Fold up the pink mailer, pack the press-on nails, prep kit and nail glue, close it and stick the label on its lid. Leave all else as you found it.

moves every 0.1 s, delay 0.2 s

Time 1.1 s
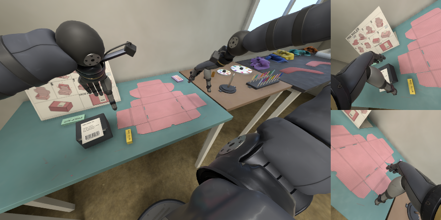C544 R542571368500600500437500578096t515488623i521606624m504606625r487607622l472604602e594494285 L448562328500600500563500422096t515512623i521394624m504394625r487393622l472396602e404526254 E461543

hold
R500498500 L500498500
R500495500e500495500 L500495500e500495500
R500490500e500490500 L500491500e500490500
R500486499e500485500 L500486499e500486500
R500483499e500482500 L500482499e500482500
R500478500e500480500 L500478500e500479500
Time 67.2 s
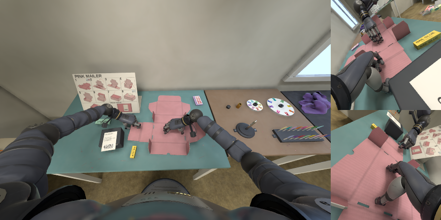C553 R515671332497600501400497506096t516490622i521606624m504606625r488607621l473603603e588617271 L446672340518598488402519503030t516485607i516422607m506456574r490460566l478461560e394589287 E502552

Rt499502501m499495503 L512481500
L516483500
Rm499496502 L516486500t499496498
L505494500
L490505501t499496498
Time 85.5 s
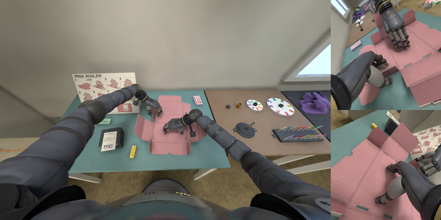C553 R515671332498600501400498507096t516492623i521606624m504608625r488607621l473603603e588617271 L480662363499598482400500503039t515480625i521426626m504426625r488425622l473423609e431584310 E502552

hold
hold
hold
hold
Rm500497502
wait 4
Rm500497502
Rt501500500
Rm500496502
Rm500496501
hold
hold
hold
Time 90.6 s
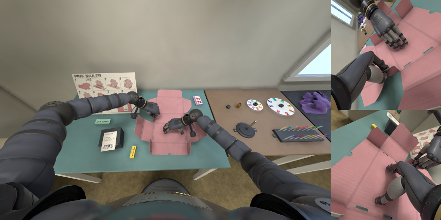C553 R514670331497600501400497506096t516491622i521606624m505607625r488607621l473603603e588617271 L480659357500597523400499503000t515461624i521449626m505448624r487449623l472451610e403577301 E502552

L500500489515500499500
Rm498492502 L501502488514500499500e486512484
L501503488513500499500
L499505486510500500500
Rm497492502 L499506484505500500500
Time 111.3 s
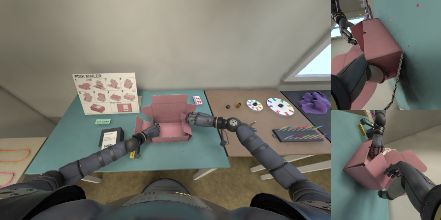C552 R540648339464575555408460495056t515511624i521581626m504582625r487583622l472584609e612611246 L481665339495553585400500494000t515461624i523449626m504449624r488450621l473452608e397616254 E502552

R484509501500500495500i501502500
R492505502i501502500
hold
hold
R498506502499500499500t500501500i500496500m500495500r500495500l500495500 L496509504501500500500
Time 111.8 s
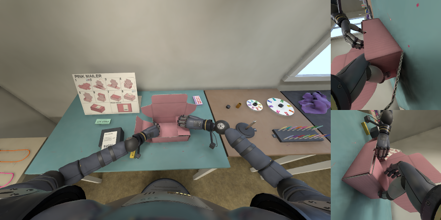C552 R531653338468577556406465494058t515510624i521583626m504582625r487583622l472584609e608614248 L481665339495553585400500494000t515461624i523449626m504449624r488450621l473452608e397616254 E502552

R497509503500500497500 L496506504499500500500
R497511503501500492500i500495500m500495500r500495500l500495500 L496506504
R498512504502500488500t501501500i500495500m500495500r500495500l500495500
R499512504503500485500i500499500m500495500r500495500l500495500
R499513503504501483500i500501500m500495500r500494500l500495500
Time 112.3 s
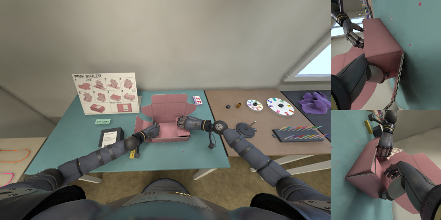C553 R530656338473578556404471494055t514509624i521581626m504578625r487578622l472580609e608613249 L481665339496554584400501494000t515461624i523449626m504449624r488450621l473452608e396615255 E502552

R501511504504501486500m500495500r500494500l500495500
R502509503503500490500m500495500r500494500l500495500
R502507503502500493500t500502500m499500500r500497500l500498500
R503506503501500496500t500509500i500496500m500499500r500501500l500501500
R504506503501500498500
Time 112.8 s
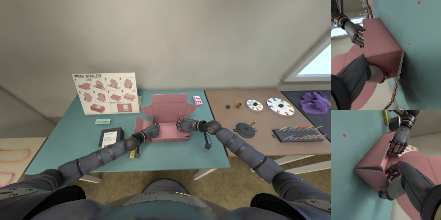C553 R531661339494578562400497494051t515510624i521581626m504570625r487568622l472571609e606614253 L481665339496554584400501494000t515461624i523449626m504449624r488450621l473452608e397615255 E502552

R504505503
R505504503501500500500m500498499
R505504503
R505504503501501500500t500505499i500493499m500494499r500496500l500496500
R505504503501501500500
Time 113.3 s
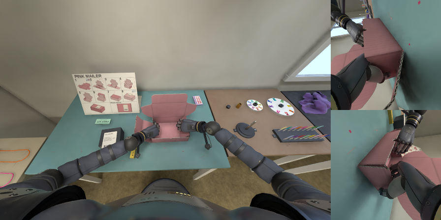C553 R532663340496577563400500493042t515519624i521579626m504572626r487570622l472572609e607614252 L481665339496554584400501494000t515461624i523449626m504449624r488450621l473452608e397615255 E502552

R505505503501500500500m500494499
R505505503501500500500t500503500i500495500m500494499r500498500l500497500
R504504503502500500500t500504500i500495500r500498500
R503505503t500504500m500494500 L498506502
R503505503t500504499i500495499m500494499
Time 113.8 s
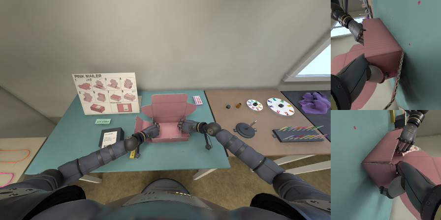C553 R534665341496576565400500494033t515523623i521574625m504569625r487566622l472568609e607614252 L481665339496554584400501494000t515461624i523449626m504449624r488450621l473452608e397615255 E502552

R503505503501501500500t501504499 L498506502500500501500
R503505503t501504499i500496499
R504506503t501507499i500493499m501492499r500497500l500497500
R504506503501500499500t500507499i500493499
R503506504t500508498i500492499m501492498r500497500l500497500
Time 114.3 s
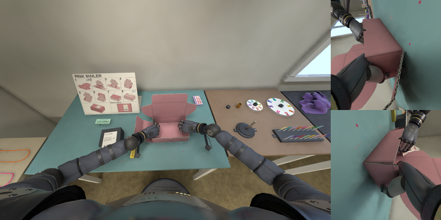C553 R534666341495574567400499494024t516529623i521570625m503566625r487565622l472567609e607614251 L481665340496554584400500495000t515461624i523449626m504449624r488450621l473452608e397615255 E502552

R503506504t501508498l500498500
R503507504500501500500t501510497i500493499m500492498r500497500l500497500
Rt502511497
R502507504500501500500t502512497i500493499m500492499
R502508504501500500500t503514496m500492498r500496499l500498500
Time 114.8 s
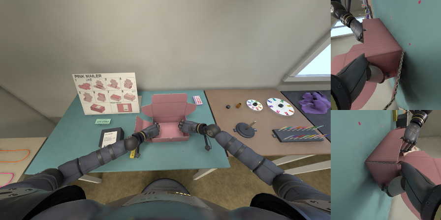C553 R534667342495573568400500494015t515533622i521565624m504562624r487561622l472562609e607614251 L481665340496554584400500494000t515461624i523449626m504449624r488450621l473452608e397615255 E502552

Rt503515495i499493498m501491498l500498500
R502508503t504517494i499493498m501491498r501496498l500497500
Rt504518494i500493498
Rt504520493i500493498m500491497
Rt505521492i500492498m500490497r500498499l500499500
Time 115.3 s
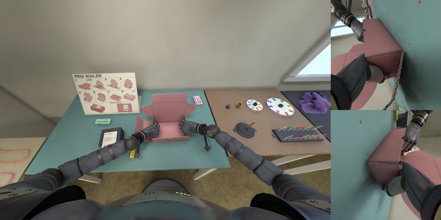C552 R534667342496572569400500494011t515534622i521561624m504559625r487558622l472559609e607614252 L481665340495554584400500494000t515461624i523449626m504449624r488450621l473452608e397615256 E502552

Rt505522492
Rt505523491i499491498
Rt506524490i499491497m501489496
R502509503t505521492i499493498m501490496
R501511503499500500500t505518493i500495498m500491496
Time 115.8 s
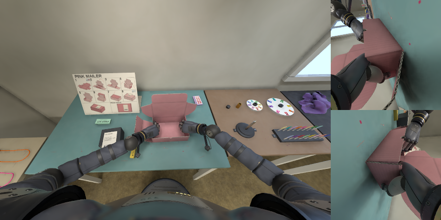C552 R535667342496572569400500494009t515535622i521559624m504558625r488558621l472557609e606614252 L481665340495554584400500494000t515461624i523449626m504449624r488450621l473452608e397615256 E502552

R501513502t503515495i500494498m500492497
R501516502t503514495i500495498
R501518502499499499500t503513496m501493498r500499500
R501519502t503512496i500498499
R501520502t503511497
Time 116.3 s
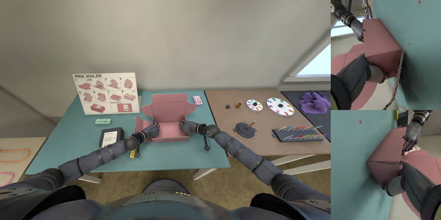C552 R535668343497573568400500495007t514535622i521557623m504556625r488557621l472557609e606615252 L481665340495554584400500494000t515461624i523449626m504449624r488450622l473452608e397615256 E502552

R502520501m500496499
R502520501502498500500r500499500
Rt504511497
hold
Rt504513496i500498500m500494498l500497500
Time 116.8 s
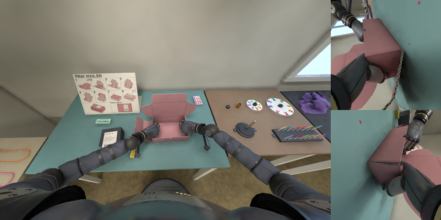C552 R535669343499574567400502496006t513534622i521555623m504554625r488556621l472557609e605615253 L481665341495554584400500494000t515461624i523449626m504449624r488449622l473452608e397615257 E502552

hold
hold
hold
R501517503 Lt502482493i498510496m501503498r500502499
R501515504503497500500 Lt500498500i500501500m500501500r500501500
R500512504503497499500 Lt500501500i500499500m500499500r500499500l500499500
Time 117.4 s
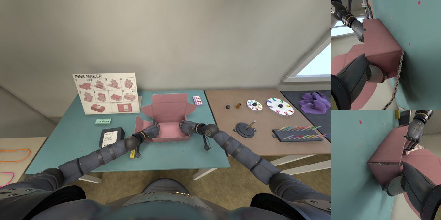C552 R535669343499575566400502496005t513534622i521555623m503554625r488555621l472554609e605615253 L481665341495554584400500494000t515461624i523449626m504449624r488449622l473452608e397615257 E502552

R500511504503498498500 L498505503t500502500i500498501m499497500r500497500l500497500
R500510504 L498500503t500502499i500496501m500496500r500496500l499496500
L498493502t500505499i501490500m500492500r500493500l499489501
L499484498t500514499i499483499m500488500r500487500l499481501
L499478493t500521500i499478499m500478501r500478500l500475501
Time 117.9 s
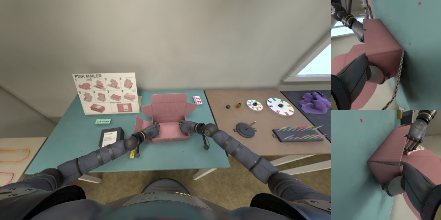C552 R534669343500574567400506495005t514534623i521555623m504553625r488555621l472554609e604616253 L480663340495554584400500494006t515466624i523445627m503444624r488445622l472446609e396614256 E502552

L498476491t500520500i498477499m500483501r500476500l500481501
L498476491t500512501i499486500m501485501l500484500
L495474490498500500500t500505500l501491499
L490471490496500500500m500495500l501495499
L480471493490499499500m500498500
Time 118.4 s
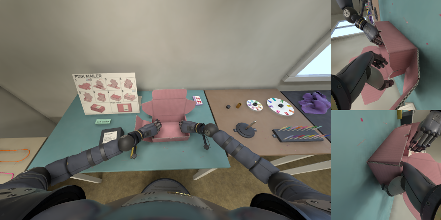C552 R534669343500574567400505494005t514534623i521555623m504553625r488555621l472554609e605615253 L479649334495555584400500494055t515489625i521418626m504420625r488418622l472417610e388608256 E502552

L471474498483499499500
L466479504480500499500
L465484508480500499500
L464490508481500499500
L461496508482500499500
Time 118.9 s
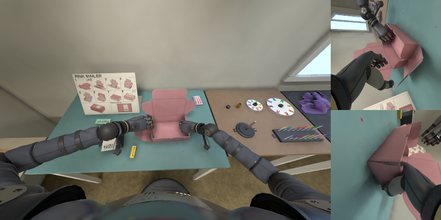C552 R534669343500574567400505494005t514534623i521555623m504553625r488555621l472554609e605615253 L465637331496574568400500494056t515489624i521418626m504418625r488417622l473415609e376588262 E502552

L458502507484499499500
L458506505486499499500
L470507503490500499500
L488504502
hold
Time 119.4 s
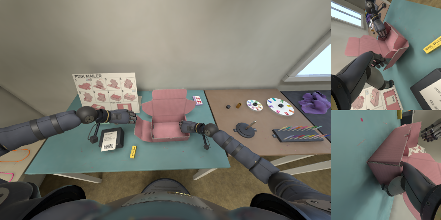C552 R534669343500574567400505494005t514534623i521555623m504553625r488555621l472554609e605615253 L443637333497590544400500493056t515489624i521418626m504418625r488417622l473415609e368568260 E502552

hold
hold
hold
hold
hold
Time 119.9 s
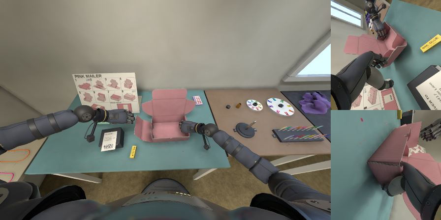C552 R534669343500574567400505494005t514534623i521555623m504553625r488555621l472554609e605615253 L442637332497591542400500494056t515489624i521418626m504418625r488417622l473415609e368568259 E502552

L503512503504500498500
L505522503508500496500
L505525503509500495500
L506522503508499494500
L513513502506499491500
Rt503514496 L522502502504500488500
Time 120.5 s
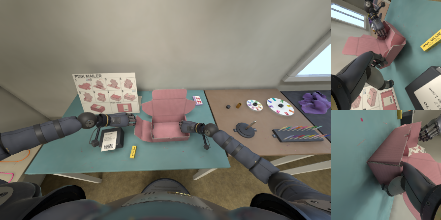C552 R534669343500574567400505494005t514534623i521555623m504553625r488555621l472554609e605615253 L444644333502586551400506494055t515489624i521418626m504418625r488417622l473415609e368571259 E502552

L525498503503500487500i500499499
L527497504503499488500
L536497504502499489500e510521507
L546499505501500490500i500499500e514516522
L547507505500501492500e519521523
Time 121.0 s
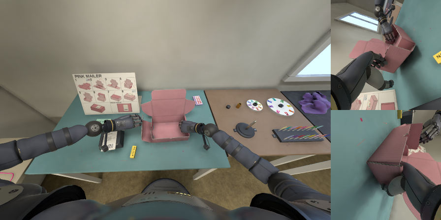C552 R534669343501574567400506495005t514534623i521555623m504553625r488555621l472554609e605616253 L457645334520578559405529493055t515489624i521418625m504418625r488417622l473415609e372581260 E502552

L542515505500500494500i500498500
L532516503
L524514503500500502500i501499501
L519511503500501504500
L515510503499500505500
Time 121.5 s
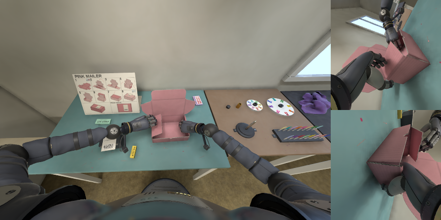C552 R534669343501574567400506495005t514534623i521555623m504553625r488555621l472554609e604616253 L478649335529575559409540494056t515489624i520418625m504418625r488417622l473415609e380589270 E502552

L509508502499500504500i501500500
hold
hold
Li501502500
Lt500499500i500501500m500501500r500501500l500501500
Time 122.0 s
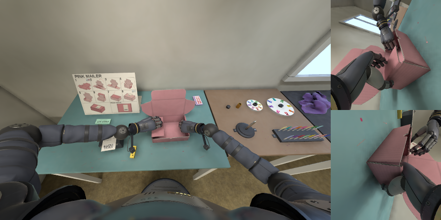C552 R534669343501574567400506495005t514534623i521555623m504553625r488555621l472554609e604616253 L484653336525577559406535494057t515489624i521416626m504418625r488417622l473415609e385583283 E502552

L501504501499499501500t500495500i500505500m500505500r500505500l500505500
L501507500499499502500
L502510501500499505500t500500501m500505500r500505500l500504500
L503512502501499510500t501501500i500505500m500505500r500505500l500505500
L503513504501499515500i500505500m500505500r500505500
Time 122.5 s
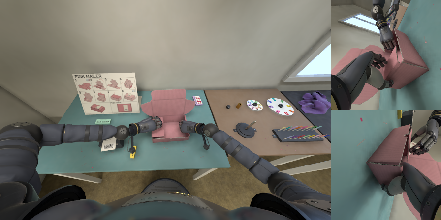C552 R534669343501574567400506495005t514534623i521555623m504553625r488555621l472554609e604616253 L484654336523577559406534493052t514487624i521417626m504422625r488421622l473419609e386582284 E502552

L501513505501499518500i500499500m500505500r500505500l500505500
L499513505501499517500m500505500r500505500l500505500
L498511504501500513500m500505500r500505500l500505500
L497509504501500508500t500498500i500501500m500500499r500501500l500502500
L497507504501500505500t500491499i500505499m500501499
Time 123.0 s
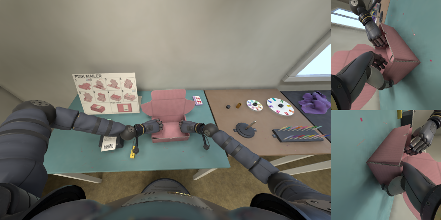C552 R534669343500574567400506495005t514534623i521555623m504553625r488555621l472554609e604616253 L484660336502579561401509492048t515487624i521419626m504429625r488428622l472426609e398571300 E502552

L497505503t500492500l500499500
L498504503500500501500i500504500
L497504503t500496500i500505500m500504500r500502500l500502500
L497504502501500500500t500496500i500505500m500505500r500503500l500503500
L497504502i500505500r500504500l500503500
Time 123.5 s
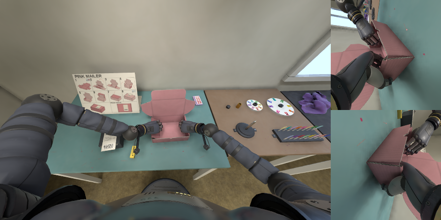C552 R534669343501574567400506495005t514534623i521555623m504553625r488555621l472554609e604616253 L482663337495578563400500492039t515480624i521422625m504429625r488429622l472428609e402570303 E502552

L496504503501500500500t500496500i500505500m500505500r500504500l500503500
L496505503t500497499i500505499m500506499l500503500
L496506503501499500500t500497499i500505499r500502500
L496506504501499500500t500497499i500505499
L496506504t500497500i500505500
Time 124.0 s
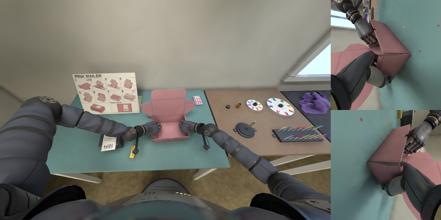C552 R534669343501574567400506495005t514534623i521555623m504554625r488555621l472554609e604616253 L480664337496576564400500493031t515475624i521426625m504432626r488435622l472432609e401571302 E502552

L496506504501499501500t500496500m500506499
L497506504t500496499i500505499
L497506505t500496499i500505499
L497506505500499500500t501496499i500505499
L497506505501499500500t501493498i500507499m501508498r500501500l500501500
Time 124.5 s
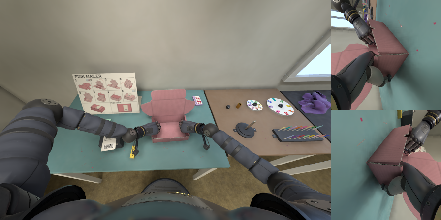C552 R534669343501574567400506495005t514534623i521555623m504554625r488555621l472554609e604616253 L480666338495575566400500493023t515470623i521429625m503434625r488436622l472433609e400573302 E502552

L497506505t501492498i500508499r500504500l500504500
L498507505t501491498m501508499
L498507505500500500500t501491498i500507499m500508499
L498507505501500500500t502489497r500502500l500502500
L498507505t502487496i499506499m500508498r500502500l500502500
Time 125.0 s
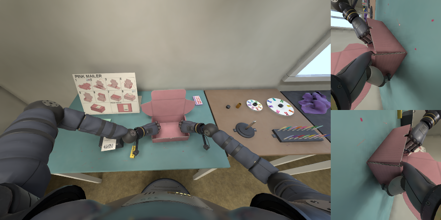C552 R534669343501574567400506495005t514534623i521555623m504554625r488555621l472554609e604616253 L480667338495574568400500492015t515466622i521435624m504438625r488439622l472437609e400575301 E502552

L498507505t503485496i499506499m500508498r500503500l500503500
L499508506501499501500t503484495i500506499m500508498
L499508506t504483494i500507498m501509497r500504499
L499508506500500500500t503482493i500509497m501509497r500504498l501502500
Lt503481493i499509497m501509497
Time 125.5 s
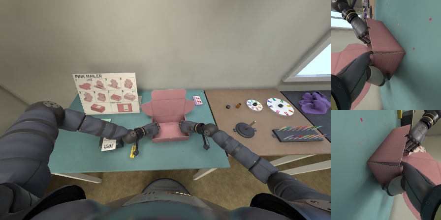C552 R534669344501574567400506495005t514534623i521555623m504554625r488555621l472554609e604616254 L480668339494573569400500492010t514465622i521439624m504441625r488441622l472440609e401576301 E502552

Lt503480492r500503499
Lt504479492m500508497
Li500507497
Lt504478491i500507497m500508497r501503499
hold
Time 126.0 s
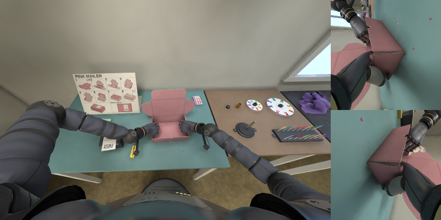C552 R534669344501574567400506495005t514534623i521555623m504554625r488555621l472554609e604616254 L479668339493573568400499491005t514464622i520443623m504444624r487443621l473442609e401575302 E502552

R501509502501498503500 L500509505t504482494i500505499m501506498
R502507503501497506500 L500511504500501499500t504485495i500503499r500502499
R502509503501497506500 L500514504500501498500t503486495i500502499m500505498
R503512503 L499516504t503487496i500501500r500501500
R503514503502498503500 L499517504501501498500t503487496m500503499
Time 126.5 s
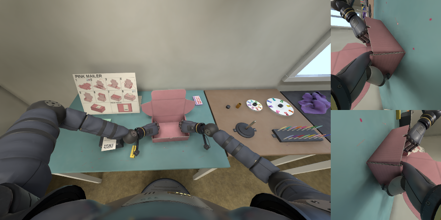C552 R534669344497574567400502494005t514534623i521554623m504553625r488555621l472554609e606615255 L479668339493574567400499491004t513464622i521444623m505445624r488444621l473442609e402576302 E502552

R503516503 L499519504t504488496
R503518503 L498520505i500499500
R503519503501496503500 L498520505t505488497
hold
L498519505503503499500t505488497
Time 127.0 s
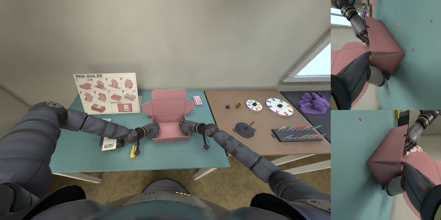C552 R535669345498574568400502495005t514534623i521554623m504553625r488555621l472554609e605615256 L480669340494575566401500490005t512466622i521444623m504445624r488444621l473442609e402577303 E502552

L498519505
L498519505504502499500r500501500
hold
hold
hold
